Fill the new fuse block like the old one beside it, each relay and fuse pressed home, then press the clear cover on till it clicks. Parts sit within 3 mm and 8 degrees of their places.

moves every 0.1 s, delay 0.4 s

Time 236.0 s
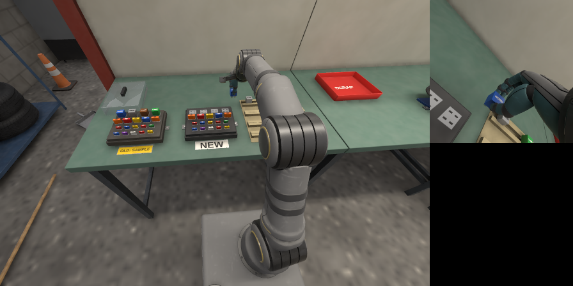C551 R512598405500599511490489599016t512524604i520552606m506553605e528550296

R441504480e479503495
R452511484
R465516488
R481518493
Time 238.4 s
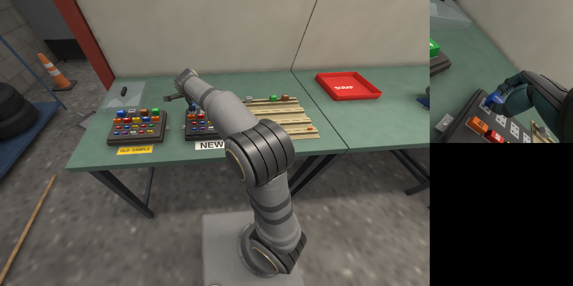C551 R473607391498599511494489599016t512524604i520552606m506553605e516552292

R501504500t505532486i497482492m498486493
R501506500t507542475i496475488m498480489
R501510500t507543474m499479489
R502513499t508543474i497475488
R502516499
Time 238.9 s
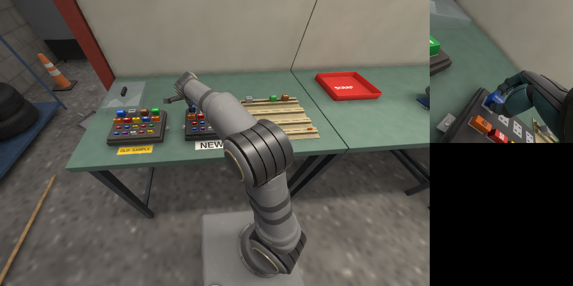C551 R473608391498599512495488599016t512524604i520552606m506553605e516552292

R502518499
hold
hold
R502513500
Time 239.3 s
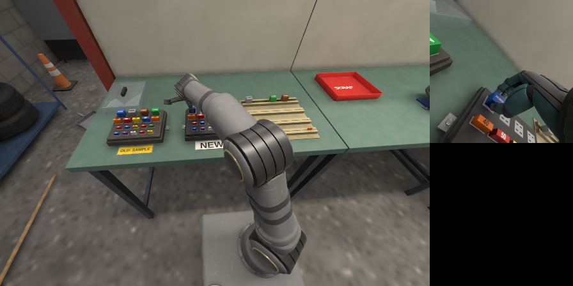C551 R473610391498599512495488599015t512525604i520552606m503553604e516552292

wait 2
R502506500t503524490i498487495m501489495
R502500500t500501500i500499500m500499500
R502499500t500499500i500501500m500501500
R502498500499501500500t500498500i500501500m499501500
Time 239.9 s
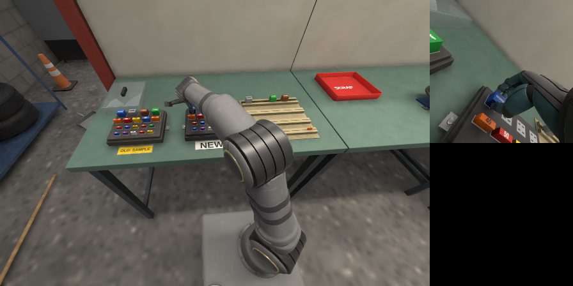C551 R473611391497599513495487599015t512525604i520552606m503553604e515552293

R501493500t500498500i500501500m499501500
R502487500t500498500i500502500m499502500
R508479503t500493500i500508499m501508500
R517476507500499500500t501494500i500507499m502508500
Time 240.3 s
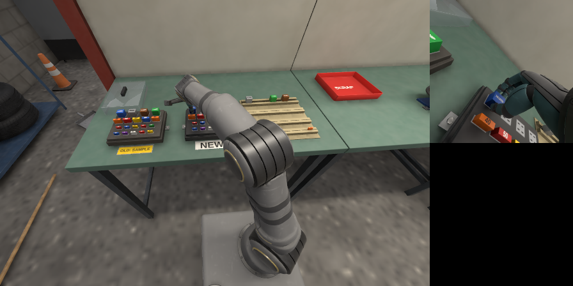C551 R473610391498599511495488599019t512523604i520555606m503556605e516552292

R533479513t501496500i500505499m502505500
R547486519i500501500m502500500
R557493522500499500500m501498500
R561497524m501498500
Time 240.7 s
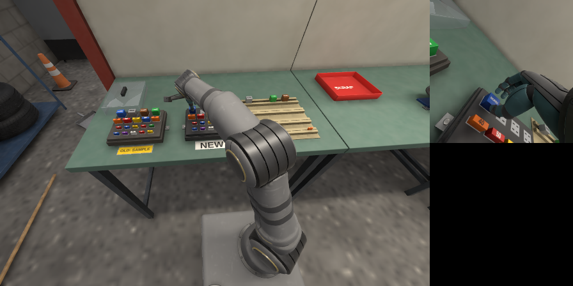C551 R474606391498599511496489599028t512519604i520559606m503560605e517551292

R562499525500498499500
R563500525
R562500525
R562499524500499500500
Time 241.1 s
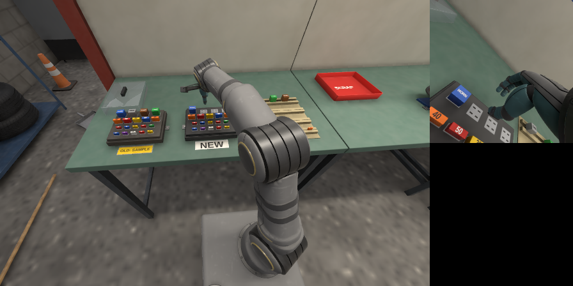C551 R492601398498599511494489599033t512517604i520562605m505562605e523550294

R562501524
R562503524500499500500
R558512523500499499500
R553521521500499499500
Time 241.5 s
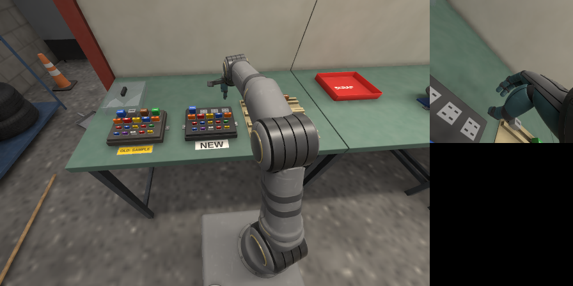C551 R510601406499599511493489599032t512517604i520562605m505562605e527551297

R538528515500499499500
R524531509500499500500
R511528504
R505522502
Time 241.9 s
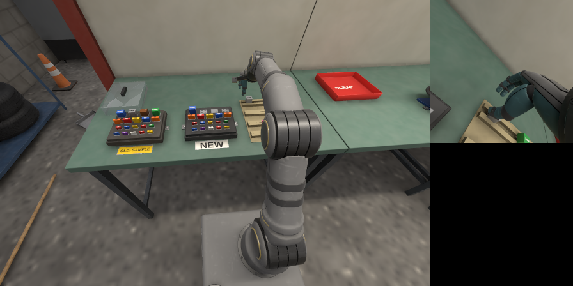C551 R530603414499599510491490599032t512517604i520562605m505562605e533554305

R502514500
hold
R500501500
hold
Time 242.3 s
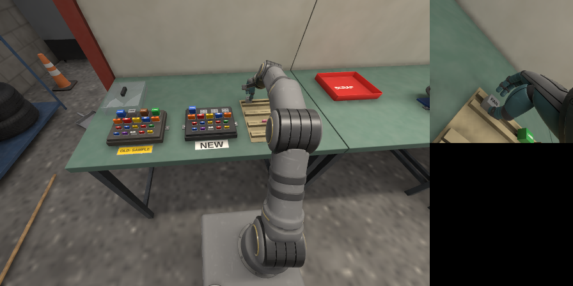C551 R538613418499599510490490599032t512517604i520562605m505562605e537558310

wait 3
Rt500502500i500497500m500497500
Rt500504500i500495500m500495500
Rt500504500i500495500m500495500
Rt500504500i500495500m500495500
Rt500504500i500495500m500495500
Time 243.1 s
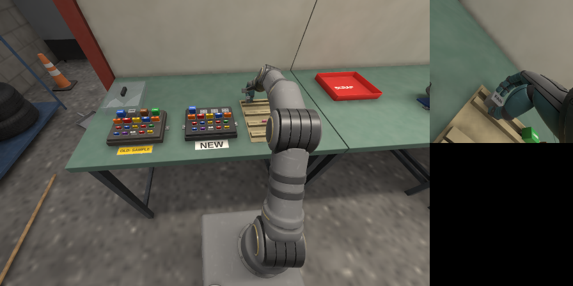C551 R538615418499599510490490599032t512517604i520562605m505562605e537558310

Ri500495500m500495500
Rt500504500i500495500m500495500
Rt500503499i500498499m500498499
Rt501511497i499495498m500496498
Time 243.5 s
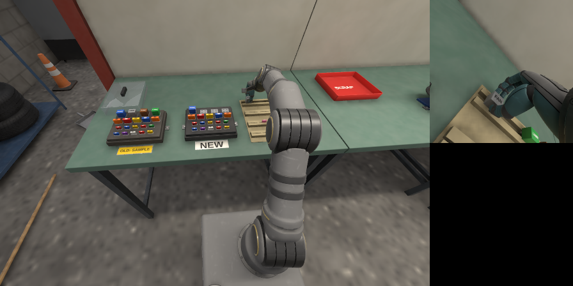C551 R538615418499599510490490599021t513521604i520555605m505555605e537558310

Rt502519494i499492497m499493496
R500499500t502520493i499491497m499491496
R500492500t502520494i499490497
R500483500m500491496
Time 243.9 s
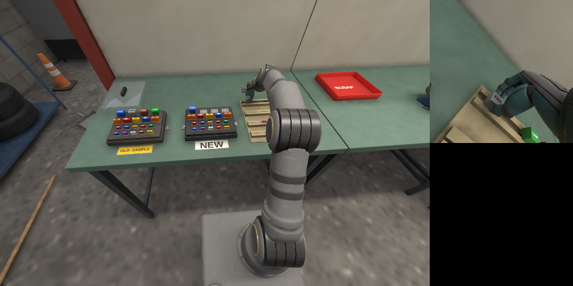C551 R538615418499599510490490599019t513521605i520553605m505553606e537558310

R497472498
R491465496
R477463490
R464466484
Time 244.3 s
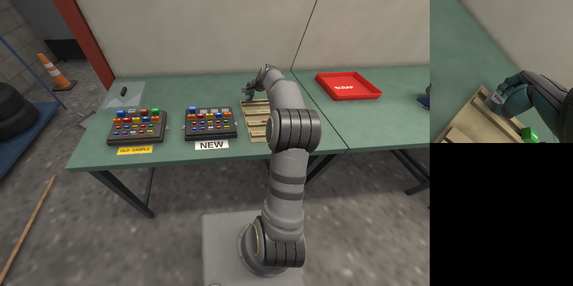C551 R538614418499599510490490599017t513523604i520553605m505553605e537558310

R452475478
R446485474
R442493473
R442498473
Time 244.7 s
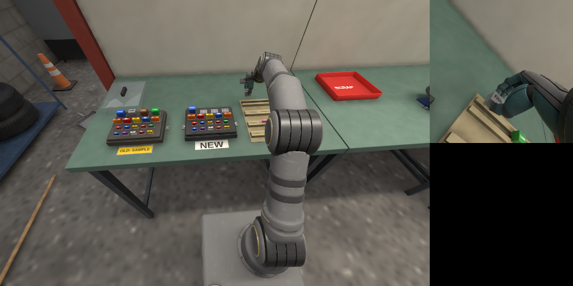C551 R532602415499599510490489599017t513523604i520553605m506553605e534555306

R441500473
R442500473
R443501473
R446504475
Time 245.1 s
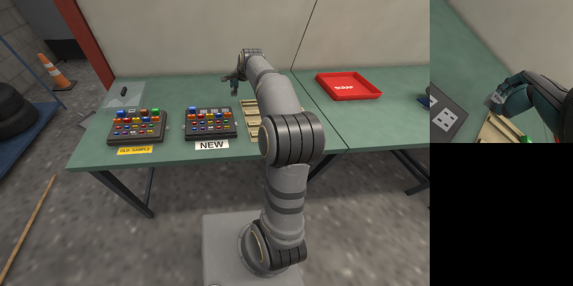C551 R515598407499599510490489599017t513523604i520553605m506553605e530552299

R456511480
R468516486
R483518492
R493516496
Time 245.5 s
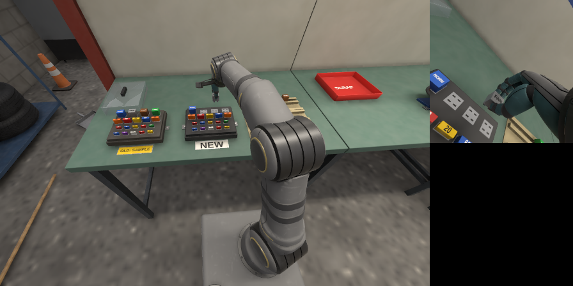C551 R496599397499599511490489599017t513523604i520553605m506553605e526549293

R498511499
hold
R501502500
R501500500
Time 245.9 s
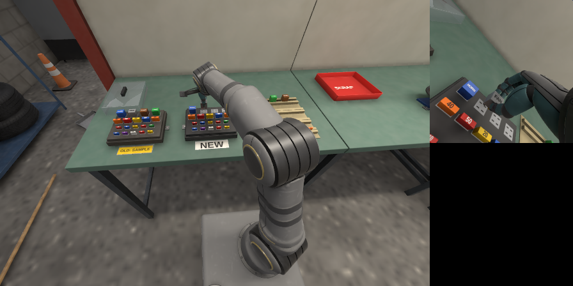C551 R485604392499599510490490599017t513523604i520553605m506553605e523549291

hold
hold
R501501501
R501503501499499500500
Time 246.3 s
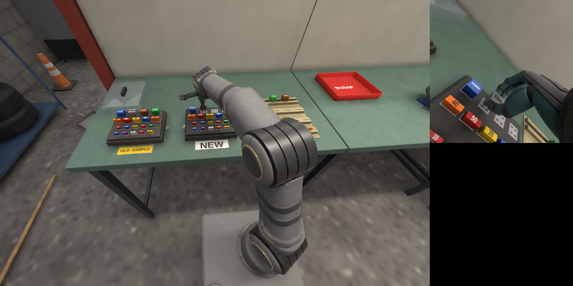C551 R485606392499599510490490599017t513523604i520553605m506553605e523549291

R501507501
R501509501
R501508501
hold
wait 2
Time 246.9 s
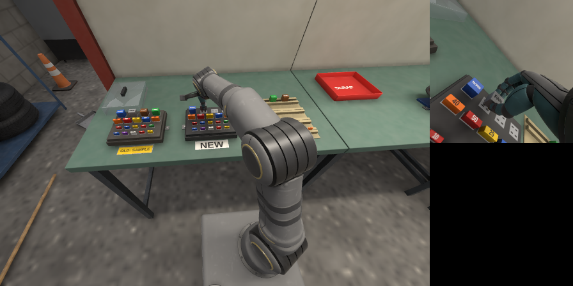C551 R485607393499600510489490599017t513523604i520553605m506553605e523550292

R501504500t503530487i497484494m499486494
R501507500t506541476i496478490m498480489
R501510500t506542475
R502513500t506542475i496477489m498479489
R502516500
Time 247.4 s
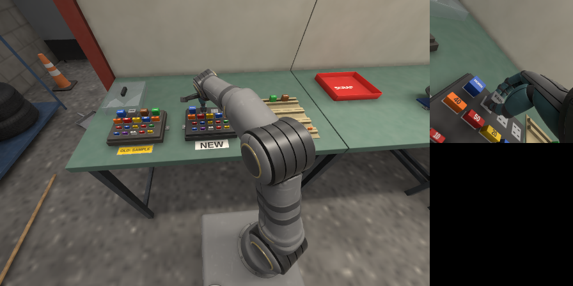C551 R485608393499600510489490599016t513523604i520553605m506553605e522550292

R501518500
R501518500
hold
hold
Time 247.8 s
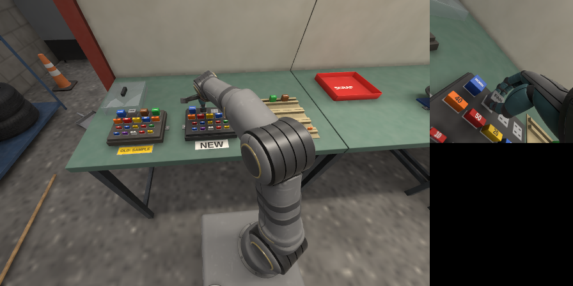C551 R485609393499599510489490599015t514524604i522552605m508552605e522550292

hold
R501506500t502523491i497488496m499488495
R501500500t500499500i500499500m500499500
R501499500i500501500m500501500
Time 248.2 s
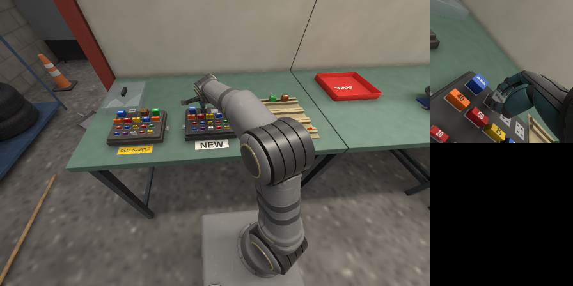C550 R485611393498599511489489599015t513525604i521553605m505553605e522550293

R501498500t500498500i501501500m500501500
R501493500t500499500i500502500m500501500
R503487500t500498500i500502500m500502500
R510479503t500493500i500507499m500507499
R521476506t500494500i499506499
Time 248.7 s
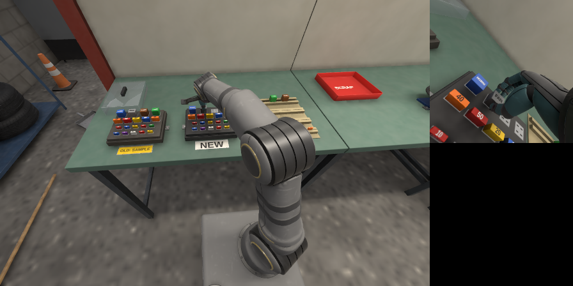C551 R485610392499600510489490599019t513523604i521555606m505555605e522550292

R538479511t500496501i499504500m500504500
R554486515
R564493519
R568497520
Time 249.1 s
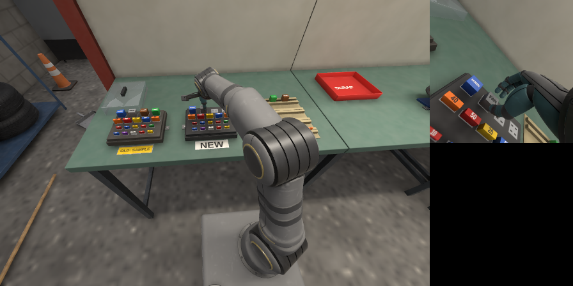C551 R487606393499600509489490599027t513519604i521559605m505559605e523549291

R569500521
R570500520
R570500520501501500500
R570500520
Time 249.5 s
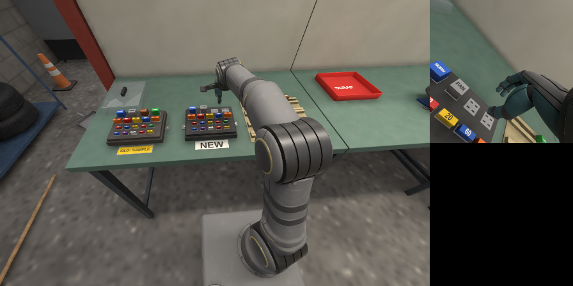C551 R507601399499600509489491599032t513517605i520562605m505562605e529549293

R570500520
R570500520
R570500520
R570500520
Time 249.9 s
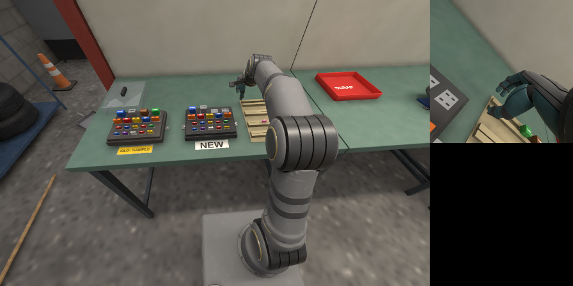C551 R530601406499600510490490599032t513517605i520562605m505562605e534551298

R570501520
R569503520
R566510519
R560519517
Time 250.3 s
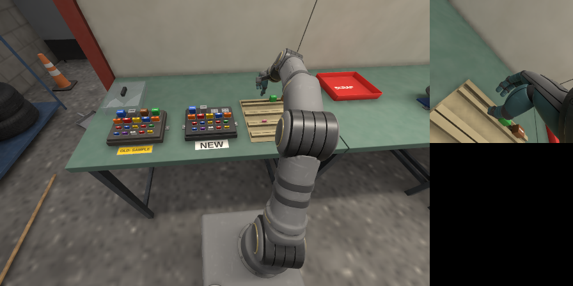C551 R554601413499600510490490599032t513517605i520562605m505562605e542556307

R545528513
R528533508
R513530504
R505523501
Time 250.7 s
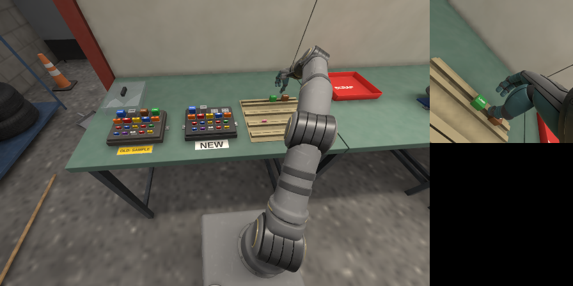C551 R576604420499600510490490599032t513517605i520562605m505562605e553568318

R501513501
hold
hold
hold
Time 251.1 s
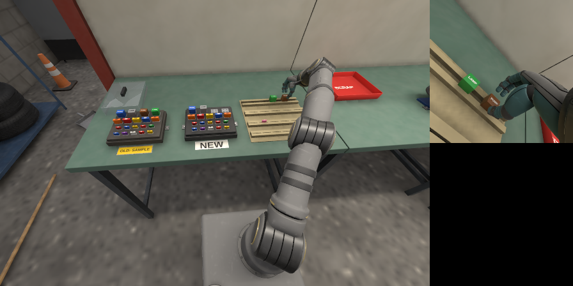C551 R583614422499599510490490599032t513517605i520562605m505562605e557574320

hold
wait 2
R499499499
hold
hold
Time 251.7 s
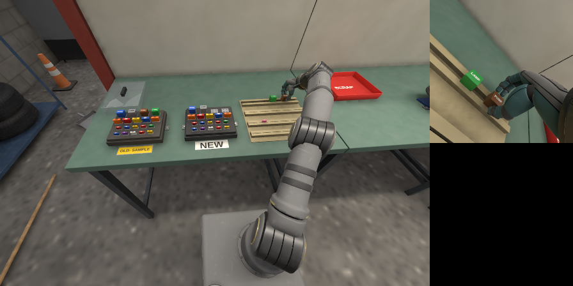C551 R583616422499599510490490599032t513517605i520562605m505562605e557574320

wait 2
Rt500507500i500494500m500495500
hold
Rt500507500i500494500m500495500
Rt500506500i500494500m500495500
Rt500501500i500494500m500495500
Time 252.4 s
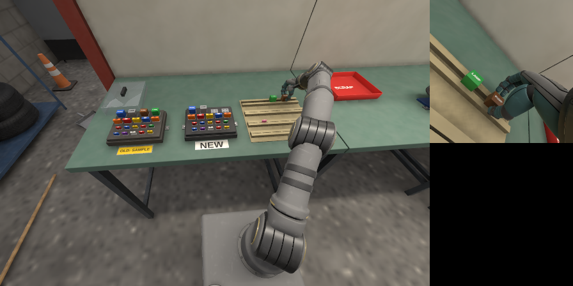C551 R583616422499599510490490599032t513517605i520562605m505562605e557573320

Ri500499500m500495500
Rt500508498i499497499m500498499
Rt501517495i499494498m500496498
Rt502524492i498490497m500493496
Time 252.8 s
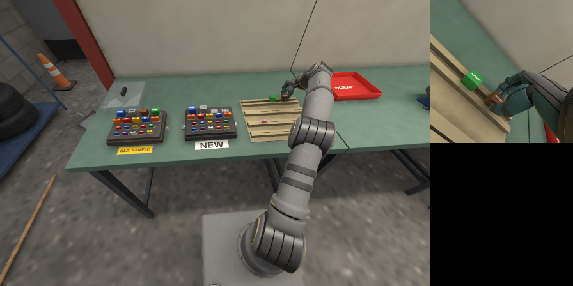C551 R583615422499599510490490599020t513523605i520555606m505555605e557573320

Ri498489496m500491496
R500496501m499490496
R500488501
R497477500m499491496
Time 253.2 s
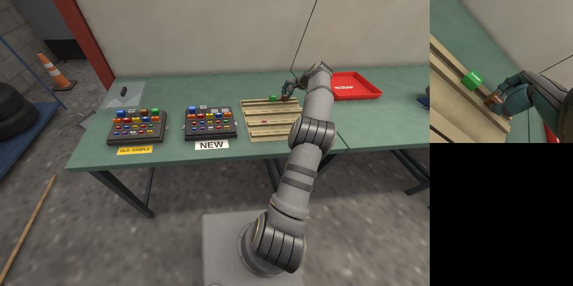C551 R583615422499599510490490599018t513523605i520554606m505554605e557573320

R493466498
R480461494
R464462488
R448471483
